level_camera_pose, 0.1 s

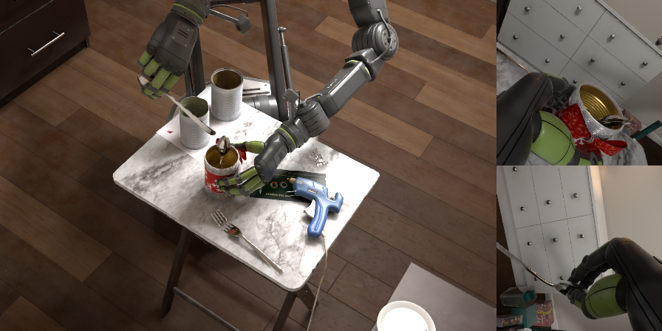R -143 767 807, -58 80 -14, 3 -15 -99, 0, tips 15 41 123, 23 53 125, 6 53 124, -10 42 56, -22 42 51. L -7 1001 819, -95 30 -1, -1 0 100, 76, tips 15 -1 124, 21 -91 126, 4 -92 125, -13 -91 122, -27 -89 109. Camera 1064, 3 77 64, 100 -5 0
R464692452442580486503485401000t500500500i500500500m500500500r500500500l500500500 L498750455405530499499500600076t500500500i500500500m500500500r500500500l500500500

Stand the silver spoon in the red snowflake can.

R469691450435573479515486402000t502516494i498492497m500492496 L498750455405530499499500600061t501490501i500505501m500502501r500501500l500499500
